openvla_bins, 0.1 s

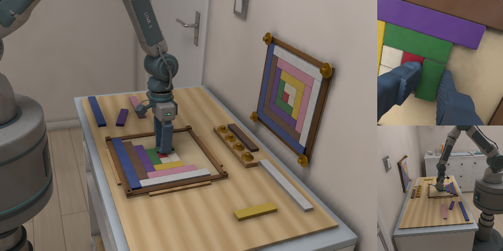R -81 62 1139, -2 92 39, -37 -37 85, 26. Base. Camera 1446, 6 -87 -49

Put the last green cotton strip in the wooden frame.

128 128 128 128 128 128 58 128 128 128
